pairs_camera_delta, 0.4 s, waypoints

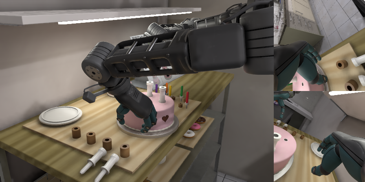R -36 -73 991, -27 96 12, -74 -13 -66, 50, tips 15 15 125, 21 79 126, 4 80 125, -12 80 122. L -11 96 694, -13 63 77, -95 -30 9, 49, tips 15 -15 125, 21 -79 125, 4 -79 126, -12 -79 121. Base. Camera 1288, 0 -94 -34

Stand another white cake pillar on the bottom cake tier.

R: position x=+0 y=+0 z=+0 rotation rx=-0.1 ry=+0.0 rz=+0.0 thumb thumb_x=+0 thumb_y=+0 thumb_z=+0 index index_x=+0 index_y=+0 index_z=+0 middle middle_x=+0 middle_y=-1 middle_z=+0 | L: position x=-51 y=+46 z=-46 rotation rx=-26.3 ry=+13.3 rz=-1.1 grip=-1 thumb thumb_x=+0 thumb_y=+1 thumb_z=+0
